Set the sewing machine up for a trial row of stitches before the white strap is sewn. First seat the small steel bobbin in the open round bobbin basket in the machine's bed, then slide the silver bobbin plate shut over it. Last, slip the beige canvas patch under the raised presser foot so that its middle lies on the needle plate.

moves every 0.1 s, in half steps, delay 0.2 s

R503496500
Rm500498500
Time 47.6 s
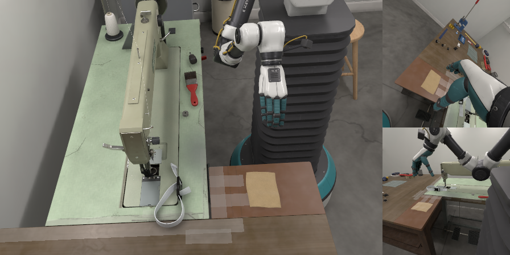C546 R551701459500600500501500400096t515488623i521606624m504606625r487607622l472604602e521702538

Ri498500500m500481499r500489501l500498501
R502498503i496500500m500456485r500458494l502476507
Ri495500500m502445462r502437467l506446496
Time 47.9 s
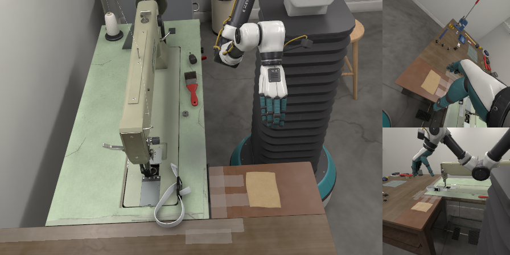C546 R551701459500600500501500400096t515488623i521606624m504600625r487604622l472604603e521702538

Rm502460457r503451448l507440468
Ri498500500m502484470l505463455
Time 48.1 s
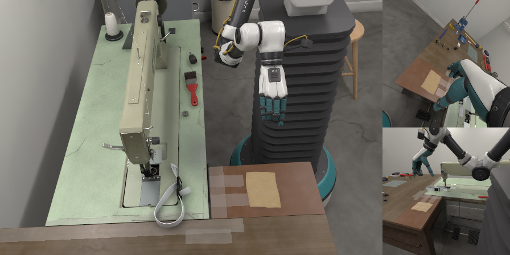C546 R551701459500600500501500400080t515488623i517606624m504560608r488561612l474575609e521702538

Rm501496488l501490466
Rm500499494l500500486
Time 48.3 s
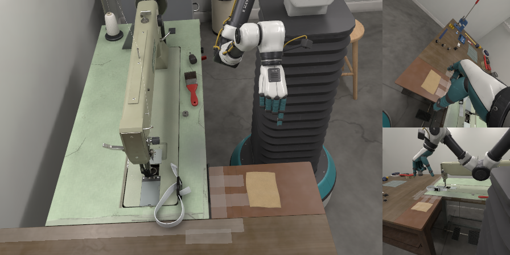C546 R551701459500600500501500400071t515488623i516604624m506544581r490540574l479538576e521702538

Rm500500495r500500495l500501494
hold
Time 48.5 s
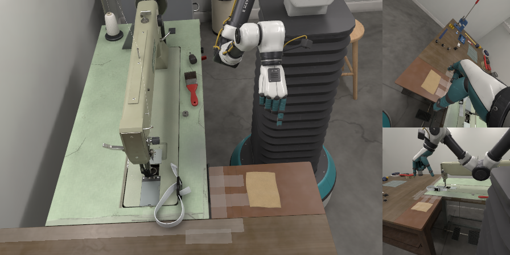C546 R551701459500600500501500400072t515488623i515605624m506543578r490540571l478538563e521702538

hold
R506498501498502497500
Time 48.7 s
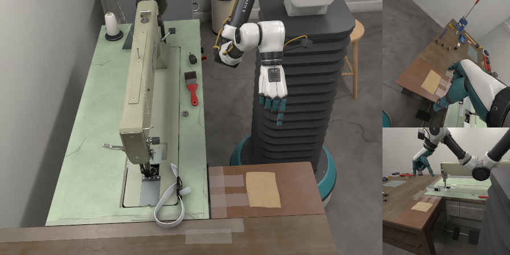C546 R551701459500600500501500400072t515488623i515606624m506544574r490540567l479539560e521702538

R510498500498504494500
R513498500498504491500
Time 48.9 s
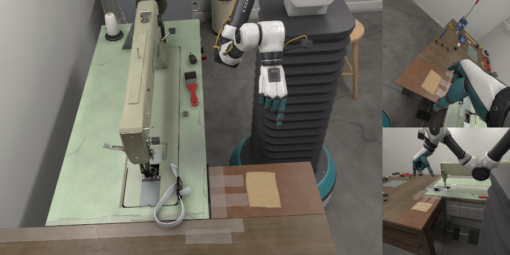C546 R551701459501600500501500400072t515488623i515606624m506544574r490540566l479539560e521702538

R516498501499504488500
R517500499496506485500
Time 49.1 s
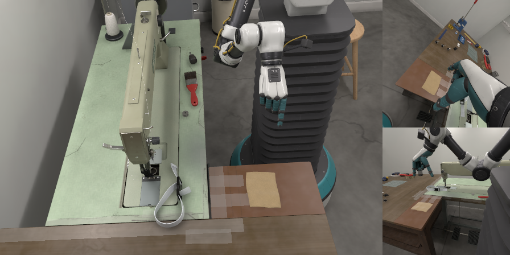C546 R552701459504600499500499400072t515488623i515606624m506544574r490540566l479539560e521702538

R519500498497508482500
R521498501497510480500
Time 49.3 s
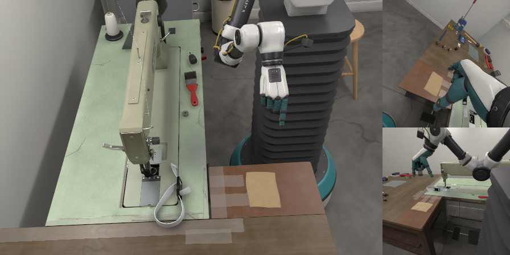C546 R554702459508600498498498400072t515488623i515606624m506544574r490540566l479539560e521703539

R524496502495510476500
R527496502495512474500
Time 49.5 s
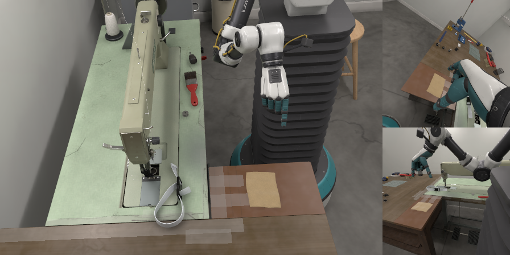C546 R556702458515599497494498400072t515488623i515606624m506544574r490540566l479539560e521703540

R528496501497514470500
R531494501497514467500
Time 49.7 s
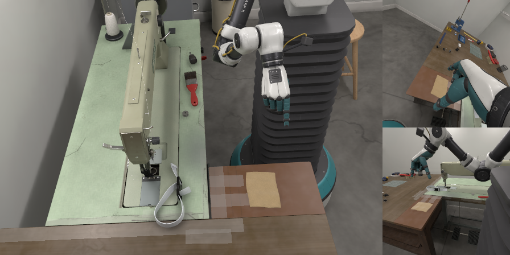C546 R559702458523597494490497401072t515488623i515606624m506544574r490540566l479539560e520704542

R533492500498516464500
R534490502500516460500
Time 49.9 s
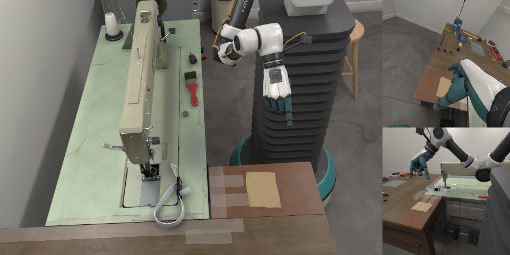C546 R562701458534594492485497401072t515488623i515606624m506544574r490540566l479539560e520704543

R535488503501518454500
R534486505501518452500
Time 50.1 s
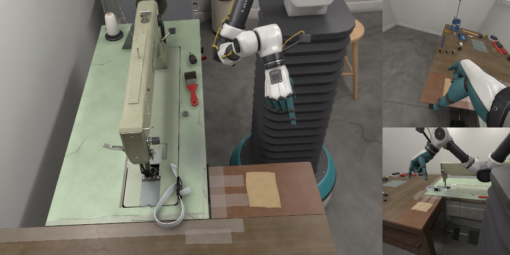C546 R565700458545589490479499402072t515488623i515606624m506544574r490540566l479539560e520705545

R533482507504520449500
R532478506506520448500
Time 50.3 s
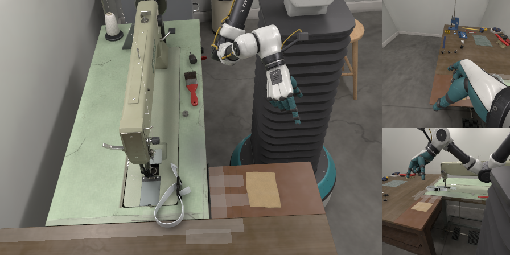C546 R569699458558580487473504404072t515488623i515606624m506544574r490540566l479539560e519706547

R530476507508522444500
R528474507511522439500
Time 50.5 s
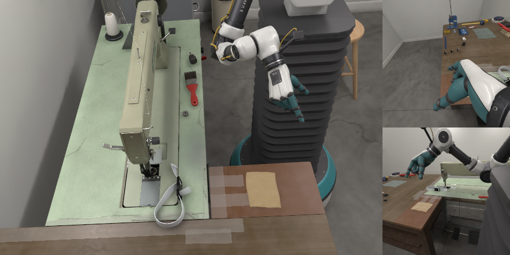C546 R572697459570570484468511406072t515488623i515606624m506544574r490540566l479539560e518706550

R524470509513522435500
R520468507515524434500
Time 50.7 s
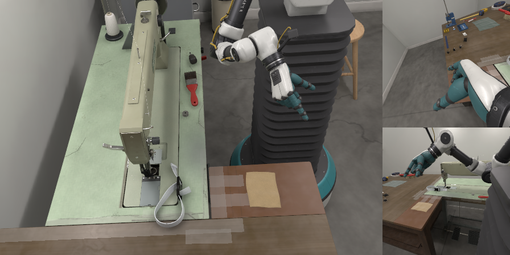C546 R575694459581555481464521409072t515488623i515606624m506544574r490540566l479539560e518707552

R513466508517524429500
R509464508522524426500
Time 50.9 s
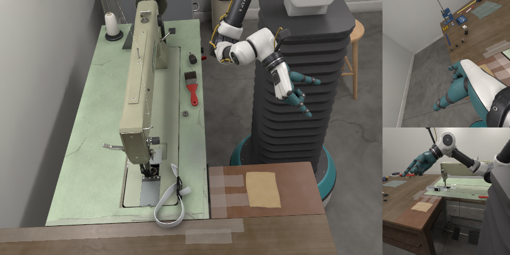C546 R578690460590537476463533413072t515488623i515606624m506544574r490540566l479539560e517707555

R500462507524524422500
R495462506527522419500
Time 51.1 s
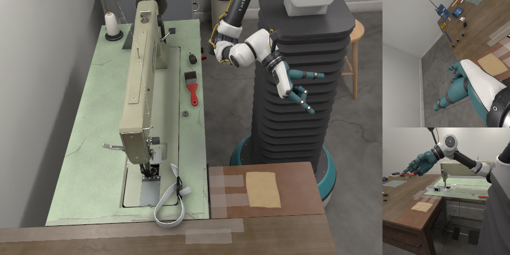C546 R578686460594516470467548419072t515488623i515606624m506544574r490540566l479539560e516708559

R486466505528522418500
R480468503531522416500
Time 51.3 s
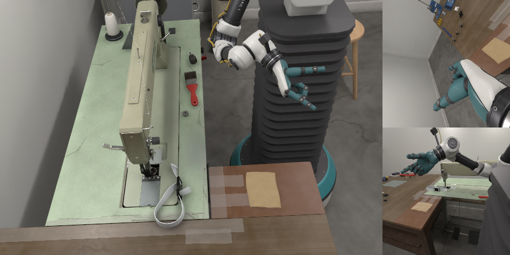C546 R578682461593493464475563426072t515488623i515606624m506544574r490540566l479539560e516708562

R471470502535522413500
R463474501536522412500
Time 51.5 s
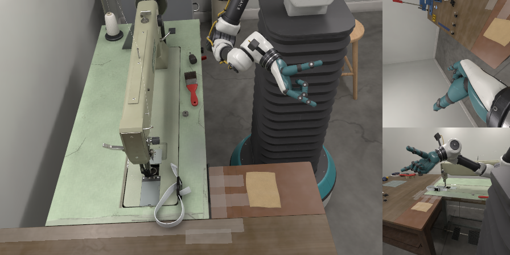C546 R575678461585472455490575435072t515488623i515606624m506544574r490540566l479539560e515708565

R456480501537522409500
R450484500537520407500
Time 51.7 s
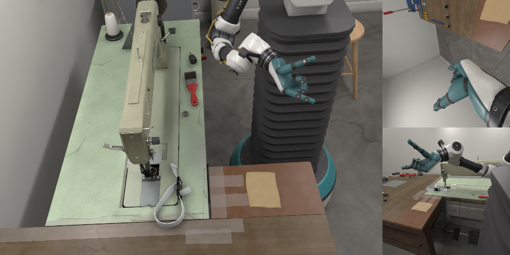C546 R571675460571456445509583445072t515488623i515606624m506544574r490540566l479539560e514708569

R443492501537520404500
R439500499539520405500
